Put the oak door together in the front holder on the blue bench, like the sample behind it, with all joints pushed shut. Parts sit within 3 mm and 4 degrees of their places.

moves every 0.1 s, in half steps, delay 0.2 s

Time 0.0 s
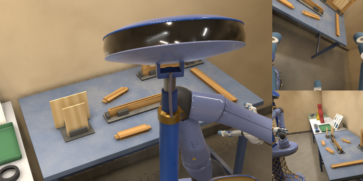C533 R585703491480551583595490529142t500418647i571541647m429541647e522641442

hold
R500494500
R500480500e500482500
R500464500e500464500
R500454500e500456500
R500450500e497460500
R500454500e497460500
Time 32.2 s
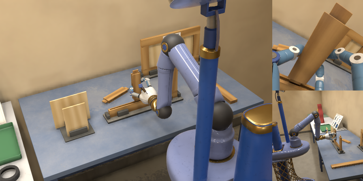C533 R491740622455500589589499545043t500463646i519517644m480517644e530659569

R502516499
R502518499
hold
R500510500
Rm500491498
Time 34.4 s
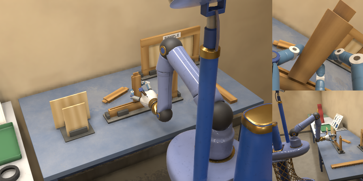C533 R491744622454500589589496546041t500463646i518518643m484517643e528664571

hold
R502500499
hold
R500500500i496491498m501492498
hold
Rt500514497i497494499m501496499
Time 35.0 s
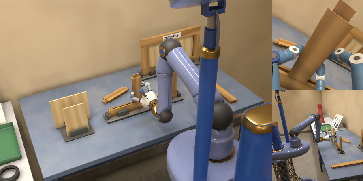C533 R492746622454500589589496546041t500463646i518518643m484517643e528665572

Rt500506499i505499501m493500501
Rt500497500i515504502m483506503
Rt500494500i518506502m481507503
Rt500493500i517505502m482506502
Ri511501501m490501501
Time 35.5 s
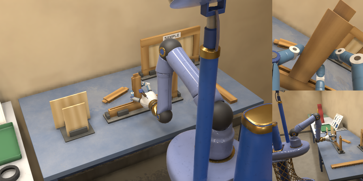C533 R491746622454500589589496546048t500462646i522520645m478519644e528665572

Rt500499500i504499500m496498500
hold
Ri499499500
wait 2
R501498472494496499500t500497500i503501500m498502500
R497496441486488498500
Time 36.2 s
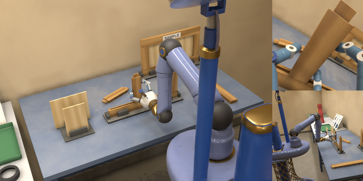C533 R491746622454500589589496546071t500456646i538522646m462522646e528665572

R476492435472480499500t500497500
R453492440459474499500
R439490441452474500500m499500500e535412442
R435488444448480502500e536416436
R431484448444488503500
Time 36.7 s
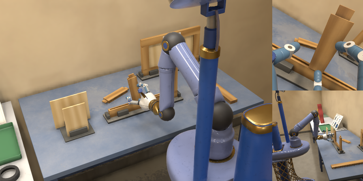C533 R486746609443517580582506557077t500453646i541523646m460524646e531654566

R431480455443494502500
R433472474443502499500
R439464497445510498500
R456456525446516496500
R476454544448520495500
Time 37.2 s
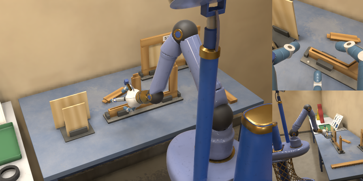C533 R467742596436551558577537552078t500453646i541523646m459523646e540636550

R490454549449524494500
R489454544451528493500
R488456537457532493500e443502456
R493456533461536493500
R499462534464540490500
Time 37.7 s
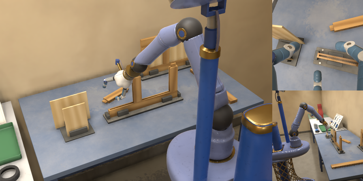C533 R459729606450578537586551509078t500453646i541523646m459523646e537631537

R498466530466544489500
R497470528469546489500
R497472525473546491500
R497474522475550491500
R499480518478546492500
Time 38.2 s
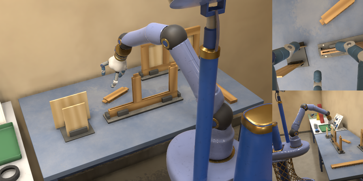C533 R459719614469592524583538459078t500453646i541523646m459523646e524638537

R499488511488528494500
hold
hold
hold
B501500500
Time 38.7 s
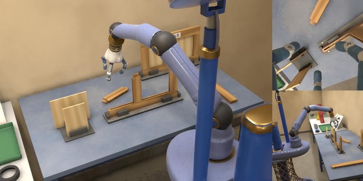C533 R459716617480596519570527434078t500453646i541523646m459523646e519643540

B505498500
B512494500
B520490501
B528487501
B533485500
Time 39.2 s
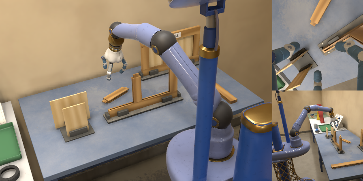C533 R459715621480596519570528435078t500453646i541523646m459523646e519643546

B536483500
B538482501
B537483501
B534484500
B528487500
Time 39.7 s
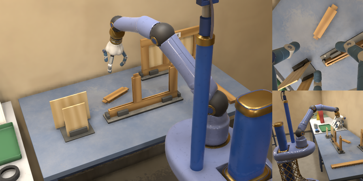C533 R459716641480596519571528435078t500453646i541523646m459523646e519643567

B520491500
B512494500
hold
hold
hold
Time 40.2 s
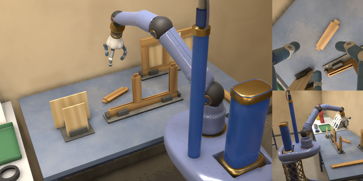C533 R458716654480596519571528435078t500453646i541523646m459523646e519643577

hold
hold
hold
R500526500
R500558503
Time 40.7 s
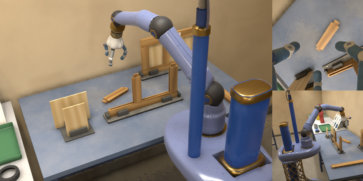C533 R459716654480596519571528435078t500453646i541523646m459523646e519643577

R498584504
R498596501
R499602498
R499604496
R502596496501502502500
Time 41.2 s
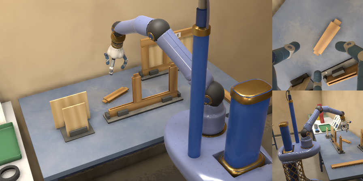C533 R458735654480596519571527435078t500453646i541523646m459523646e514648580

R503582495
R506568495
R505552496
R503528498
R502508499
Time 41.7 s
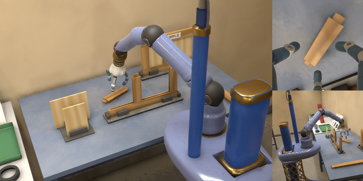C533 R459757654480596520570528434078t500453646i541523646m459523646e510655584

hold
hold
hold
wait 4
R500512503490500490500
R501524504480500480500
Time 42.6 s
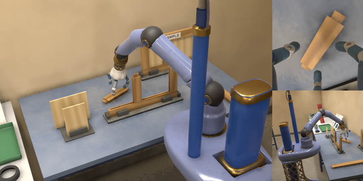C533 R459761653480596520570528434078t500453646i541523646m459523646e510656584

R499532506475500479500
R498532504477500480500
R498530501483500485500
R500530500490500490500t500503500i497499500m502499500
R501528502i496498500m504498500
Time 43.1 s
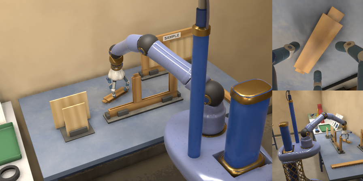C533 R459768653496600502573504432078t500453646i541523646m459523646e504673592

R501522502t500507499i490495499m510494499
R500512500500500500500t500501500i498499500m502499500
Ri502501500m498501500
hold
Rt500503500i498499500m503498500
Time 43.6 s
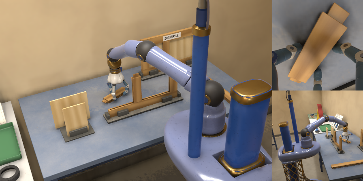C533 R459773654499600499573500431065t500458646i534520646m466520646e503677594

Rt500509500i491495500m509495500
Rt500501500i498499500m501499500
Rt500506499i493496499m506496499
Rt500510498i489493497m511493497
Rt500514497i484490495m516490495
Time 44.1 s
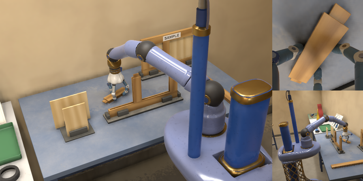C533 R459773654499600499573500431062t500460647i533520646m467520646e503677594

hold
Rt500517496i488490496m512490496
R500498500i491491497m509491497
R500492500i493490497m507491497
R500484500t500516496i493491497m507491497
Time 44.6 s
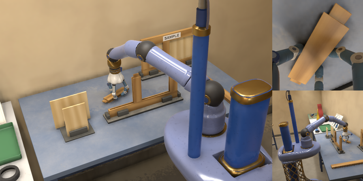C533 R459773654499600499573500431046t500462647i521517644m479517644e503677594

R502474499
R502464499
R502456499
R500456500
R500472500
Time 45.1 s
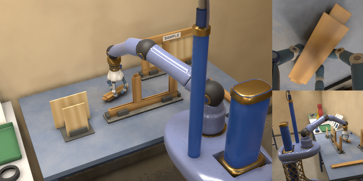C533 R459768653499600499573500431045t500462647i520518644m480518644e504674593

hold
hold
Ri495490497
R500496500502498503500
R497478492510486515500
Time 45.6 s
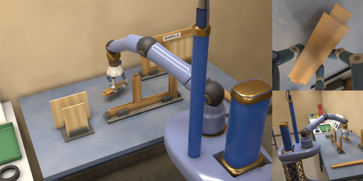C533 R459762653499600499573500431044t500462647i520518644m480518644e505671592

R495460484519472528500
R490454477525464531500
R480456478528460529500
R471458477530458525500
R469460474530458519500
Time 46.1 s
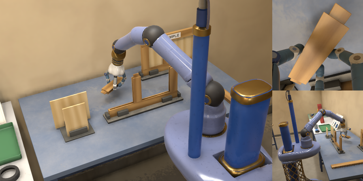C533 R456754650478597512583525450044t500462647i520518644m480518644e511656586

R471460467534460517500
R477462462538462513500
R487466454540466509500
R494472447543468507500
R504478443547472504500
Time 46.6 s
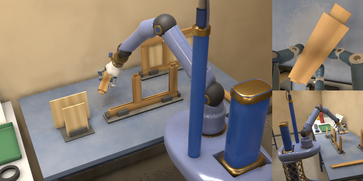C533 R449743641454583531588548501044t500462647i520518644m480518644e524639579

R511480443551476503500
R513484442554482501500
R515490445554488501500e473494430
R516492446554494498500e462504433
R519492450554500498500e454514442
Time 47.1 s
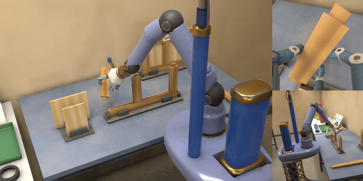C533 R451738626443561556582540541044t500462647i520518644m480518644e526633565

R518494452557504498500e441528445
R517496454557508498500
R517498456556512499500
R517500456554516501500
R515508460547516501500
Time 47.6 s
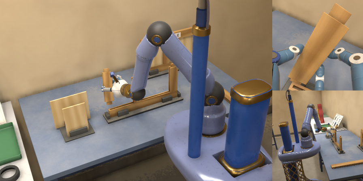C533 R457735613446526581584513552044t500462647i519517644m481518644e511641550

R511516466538514500500
R507514479524510501500
hold
hold
hold
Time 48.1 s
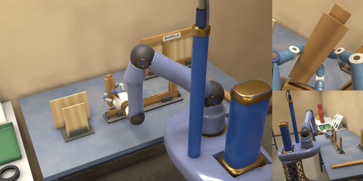C533 R460736606455501589589500545044t500462647i519517644m481517644e498655540

hold
hold
R500506500
R501514502498500501500
R501514502
R500512500
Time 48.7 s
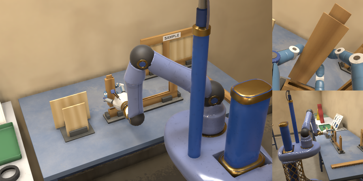C533 R460737606455501589589500545044t500462647i519517644m481517644e498656540

R500512500
R500512500
R500514500
R500516500
R500518500
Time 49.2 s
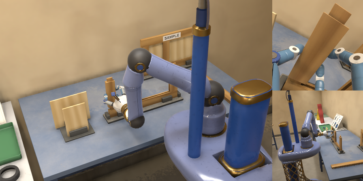C533 R460741607455501589589501545044t500462647i520517644m481518644e495660540

R500518500
R500510500
hold
hold
Rt500508498i497495498m502495498
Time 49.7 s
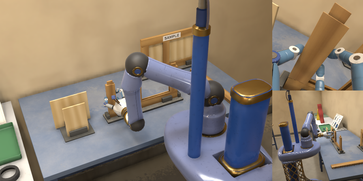C533 R460745607455501589589501545044t500462647i520517644m481518644e493663540

Rt500501500i500500501m501500500
Rt500499500i501500500m499500500
Rt500499500i502501500m498501500
Rt500498500i502501500m497501500
Rt500498500i503501500m497501500
Rt500492500i514505501m487504501
Rt500494500i514503502m486503502
Rt500498500i512502502m488502502
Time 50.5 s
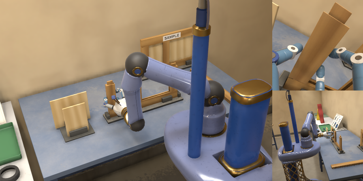C533 R460745607455502589589501545051t500459647i523520645m478520644e493663540

Rt500502500i506500501m493500501
Rt500503500
Rm498500500
Ri501500500
Rm499500500
hold
R503498488498496497500
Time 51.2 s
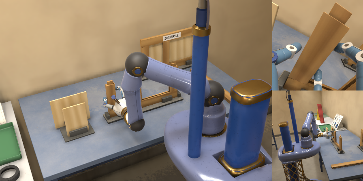C533 R460745607455502589589501545070t500456647i537522647m463522646e493663540

R507494464494492492500
R500486452489486483500t500506500i495497500m505497500
R487480454481478472500t500512500i490494500m509494500
R477478462477472465500t500513500i501500500m510494500
R471474467476468463500t500513500i504502500m510494500
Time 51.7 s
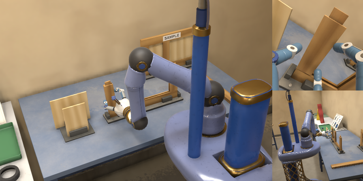C533 R460743599448512585585495553065t500460647i535521647m465521646e497657538

R467474468477466465500t500506500m510494500
R465472469477464465500t500506500m504498500
R462472468477462465500m504498500
R460470468478460466500t500504499i495497499m503498499
R456470471480460468500t500507497i489493498m509495497
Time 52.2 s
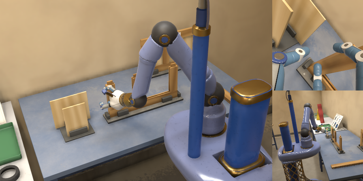C533 R451738588436547560561484578046t500475647i537521647m477513647e520635544

R453468473482458468500t500501500i496498500m501499500
R450466476484456470500t500498501i495497501
R445464479483454472500i493496501
R443464489485454474500i490494500
R441464506485454474500t500504499i497498499m505498499
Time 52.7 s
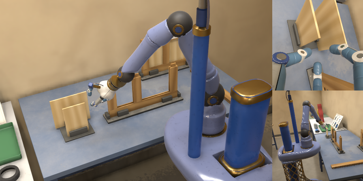C533 R438730579437573525521485597036t500478647i529517647m481511646e533627547

R438468515487452477500t500509496i493496496m511494495
R433474515488450479500t500499500i499500500m499500500
R437490504491452482500i498499501
R446508489492458486500m493504503
R462514487494472492500
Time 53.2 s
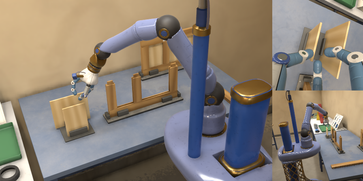C533 R422722579452587491474496596024t500480645i521512645m485509644e523633554

hold
R497502500
hold
hold
hold
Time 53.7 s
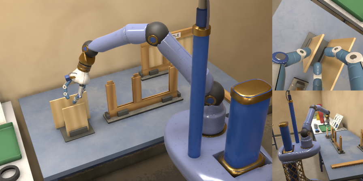C533 R416724576459589480458501591030t500477647i520512646m480511647e513641559

R498518501498500501500
R496536501497498500500
R496542501
R498538501497500500500
R501534502
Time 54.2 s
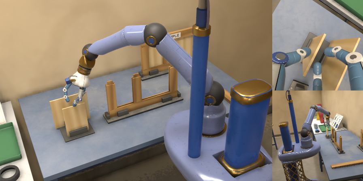C533 R415731576459589479457502590030t500477647i520512646m480512647e510644561

R500530503t500503500i498499500m503499500
R498524501t500502499i498499499m503498499
R500516500t500506498i492495497m508495497
R502510499t500501500i499500500m501499500
Rt500504499i495497498m505497498
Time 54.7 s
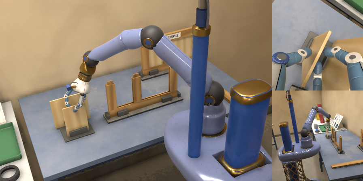C533 R415738577459589478457503590026t500479646i518511646m482510646e508646563

Rt500499502i502501502m498502502
Rt500501500i498499500m502499500
Rt500500501i502501502m499501502
Rt500505500i497498501m503498501
Rm503498501
Rt500505500i496498500m505497500
Rt500505500i495497500m505497499
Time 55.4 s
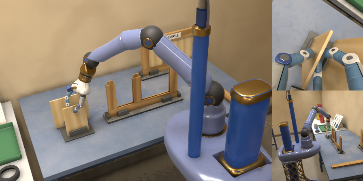C533 R415739576459589478457503590015t500485646i514508647m487508647e508646563

Rt500505500m505497499
Rt500499500i495497500m501499500
Ri495496499
Ri494496499m499499499
Rt500503498i497498498m503498498
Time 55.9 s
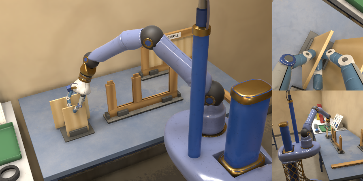C533 R415739576459589478457503590008t500486647i509506647m490506647e508646563

R500498500t500509496i493495495m509495495
R500496500t500513494i488492491m514492492
R500492500t500515493i485490489m515490490
R500486500
R501474502i486490490
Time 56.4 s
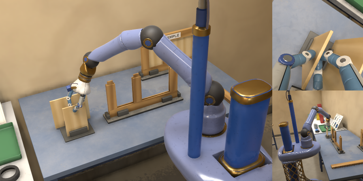C533 R415738576459589478457503590002t500488646i505505646m494505645e508646563

R501462502m514491491
R500452500
R500452500
R500468500
hold
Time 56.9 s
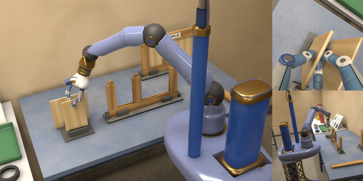C533 R415729577459589478457503590002t500488646i505505646m494505645e510644562

hold
hold
R524480514489494496500
R549458530478488495500
R572440545474486493500
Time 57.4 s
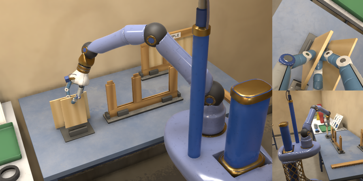C533 R416726577460589477457504590002t500488646i505505646m494505645e511643561

R584430551473486491500
R589422555477488493500
R589422557483490495500
R589422555492494496500
R587422556500498497500
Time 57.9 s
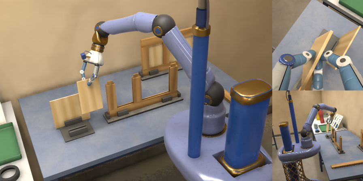C533 R439706591469583453447526581002t500488646i505505646m494505645e523638574

R590422556507504499500
R590426556515508503500
R585434553522510505500
R578444551524510504500
R565466543524510504500
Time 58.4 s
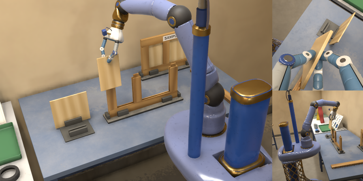C533 R460688605466586461450518585002t500488646i505505646m494505645e536630572

R550484537518510504500
R529492521511506501500
hold
hold
R500498500
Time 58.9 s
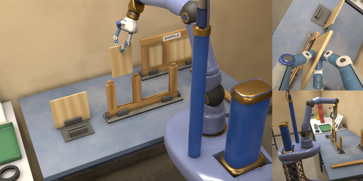C533 R472682614460589478456502590002t500488646i505505646m494505645e548624565

R501500502
R501506502499500498500
R501512502496500498500
R501514502
R500516500
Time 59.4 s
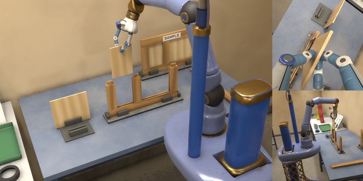C533 R473683615461589478456503590002t500488646i505505646m494505645e548624565

R502520499
R500522500
R500520500
R500518500
R500518500
